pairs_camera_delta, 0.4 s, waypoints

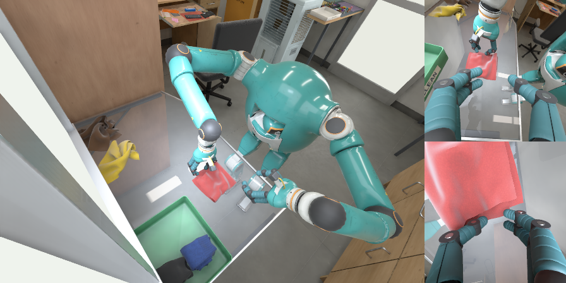R -44 110 824, -16 62 77, -89 24 -38, 27, tips 0 -22 145, 12 22 147, -12 22 147. L 133 123 646, -52 -16 84, 72 -61 33, 44, tips 0 31 146, 12 -30 146, -12 -30 146. Base. Camera 1574, 12 -61 -78

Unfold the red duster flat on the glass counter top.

R: position x=-2 y=+3 z=+4 rotation rx=+0.0 ry=-0.1 rz=+0.3 grip=-16 thumb thumb_x=+0 thumb_y=+7 thumb_z=+1 index index_x=+0 index_y=-10 index_z=+0 middle middle_x=+0 middle_y=-10 middle_z=+0 | L: position x=+0 y=+0 z=+0 grip=+1 thumb thumb_x=+0 thumb_y=+0 thumb_z=+0 index index_x=+0 index_y=+0 index_z=+0 middle middle_x=+0 middle_y=+0 middle_z=+0 | base forward=+0 left=+0 turn_left=+0.0
